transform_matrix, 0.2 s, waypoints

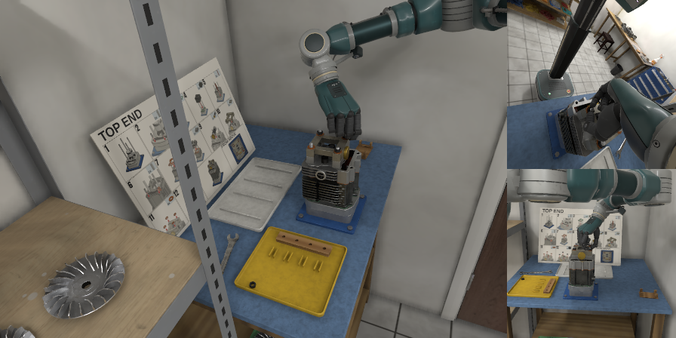R 470 -245 1003, -5 3 -100, -72 69 6, 4, tips 17 32 106, 18 57 108, 6 44 74, -10 40 66, -21 39 60. Base. Camera 307 493 1443, 41 -72 -57, -90 -43 -10
matrix: -0.691 -0.721 -0.053 0.470 -0.723 0.690 0.027 -0.245 0.017 0.057 -0.998 1.003; gripper: 0.004; thumb: 0.017 0.032 0.106; index: 0.018 0.057 0.108; middle: 0.006 0.044 0.074; ring: -0.010 0.040 0.066; little: -0.021 0.039 0.060
base: 0.000 0.000 0.000

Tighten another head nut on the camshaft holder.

matrix: -0.854 -0.518 -0.038 0.471 -0.520 0.854 0.036 -0.246 0.014 0.051 -0.999 1.002; gripper: 0.000; thumb: 0.018 0.041 0.103; index: 0.019 0.051 0.104; ring: -0.010 0.040 0.064; little: -0.021 0.039 0.059
